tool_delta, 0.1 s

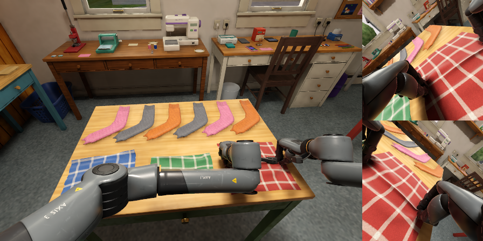R 391 557 402, 1 100 0, -15 0 99, 0, tips 15 33 123, 23 47 124, 6 46 123, -13 41 58. L 187 556 389, 1 100 2, 4 2 -100, 0, tips 17 -39 125, 23 -47 124, 6 -49 125, -13 -41 59. Base. Head -5 41. Camera 688, 0 66 75, 100 0 0

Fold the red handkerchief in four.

R497502505500500500500t504520494i499491496m500493497r500502498 L499498506500499500500t502475490i499509496m500511493r500498497 B500500500
